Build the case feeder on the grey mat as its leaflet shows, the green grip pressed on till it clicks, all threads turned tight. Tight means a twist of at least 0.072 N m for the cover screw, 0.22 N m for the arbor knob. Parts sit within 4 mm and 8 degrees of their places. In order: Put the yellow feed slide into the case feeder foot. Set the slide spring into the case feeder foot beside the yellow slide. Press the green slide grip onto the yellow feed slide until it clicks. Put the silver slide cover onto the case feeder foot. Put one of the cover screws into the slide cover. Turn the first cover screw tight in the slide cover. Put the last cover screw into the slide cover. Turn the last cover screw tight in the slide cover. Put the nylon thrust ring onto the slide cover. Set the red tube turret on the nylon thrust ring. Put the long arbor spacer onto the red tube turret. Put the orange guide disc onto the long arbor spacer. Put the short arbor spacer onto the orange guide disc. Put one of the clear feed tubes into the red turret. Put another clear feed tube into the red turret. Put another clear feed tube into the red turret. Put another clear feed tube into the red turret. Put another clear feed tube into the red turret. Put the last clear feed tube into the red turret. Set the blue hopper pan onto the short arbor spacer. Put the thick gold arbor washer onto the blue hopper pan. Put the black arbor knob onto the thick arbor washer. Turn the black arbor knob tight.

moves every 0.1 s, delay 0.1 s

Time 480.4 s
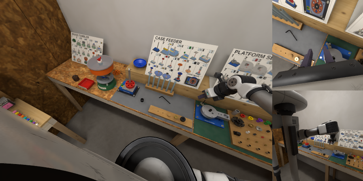C551 R605624344495592538598497519035e595551235

B503452496
B502452497
B502453497
B502454496
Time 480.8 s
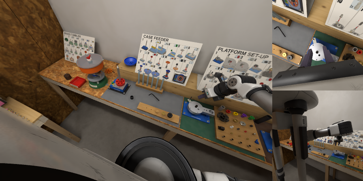C551 R604624344495592538598497519035e593551235

B502454496
B502455497
B502456497
B502458497
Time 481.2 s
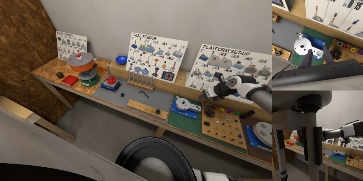C550 R604624344495592538598497519035e595551235

B502460497
B502461497
B502463497
B501465497
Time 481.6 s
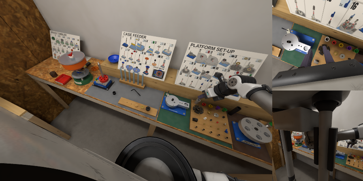C551 R604624344495592538598497519035e595551235

B501467497
B501469498
B502472498
B501475498
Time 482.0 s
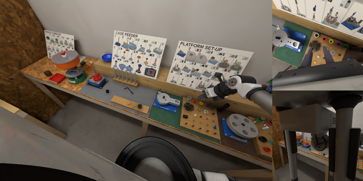C550 R604624344495592538598497519035e594551235

B501477498
B501480499
B501483499
B501485499
